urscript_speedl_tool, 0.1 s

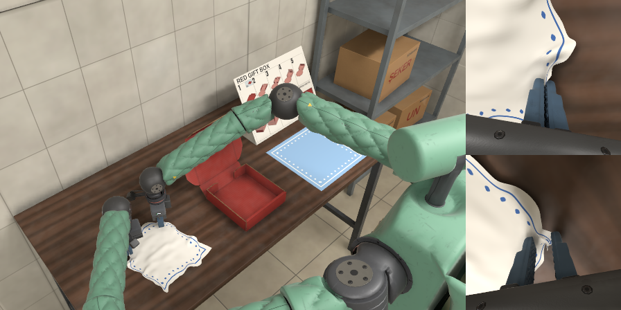R -263 1200 962, 0 100 0, -23 0 97, 21. L -354 1200 835, 0 100 -1, -91 0 -41, 2. Base. Camera 1214, 0 68 74, 100 0 0

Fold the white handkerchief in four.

speedl(in_tool([0.001, -0.012, 0.000, 0.00, -0.03, 0.01]), a=5) # right
rq_move(217) # right
speedl(in_tool([0.000, 0.000, 0.000, 0.00, 0.00, 0.00]), a=5) # left
rq_move(255) # left
set_base([0.000, 0.000, 0.00])
